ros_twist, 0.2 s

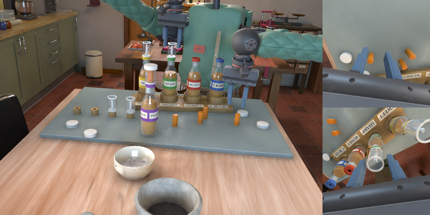R 586 -45 1198, 0 0 -100, 0 -100 0, 47. L 723 251 1056, 0 0 -100, 0 -100 0, 36. Base. Camera 1735 361 1449, -86 -33 -40, -38 93 4

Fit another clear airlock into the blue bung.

right_twist: {linear: {x: 0.028, y: -0.010, z: 0.116}, angular: {x: 0.00, y: 0.00, z: -0.02}}
right_gripper: {position: 0.047}
left_twist: {linear: {x: -0.002, y: 0.000, z: 0.002}, angular: {x: 0.00, y: 0.00, z: 0.00}}
left_gripper: {position: 0.036}
cmd_vel: {linear: {x: 0.000, y: 0.000}, angular: {z: 0.00}}
